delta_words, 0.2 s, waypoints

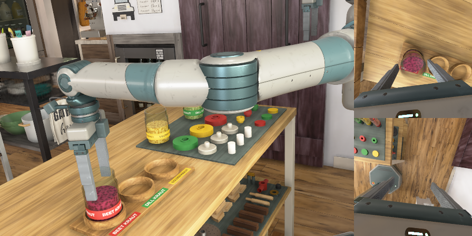R 563 254 1619, 0 100 0, 53 0 85, 128. L -231 423 770, 0 100 0, 11 0 99, 100. Base. Camera 532, -3 34 94, 100 10 0

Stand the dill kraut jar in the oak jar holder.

R right 1 L right 2 up 59 away 5 tipaway 0 B500500500
